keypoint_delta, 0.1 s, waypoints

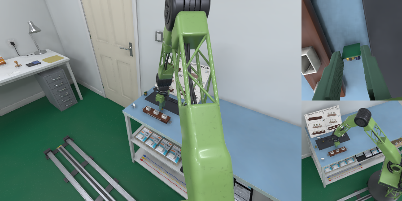R 83 694 774, 0 100 0, 59 0 81, 27. Head -9 39. Camera 1525, 0 63 78, 100 0 0

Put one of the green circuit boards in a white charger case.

R500489500502500503497500495 E499500
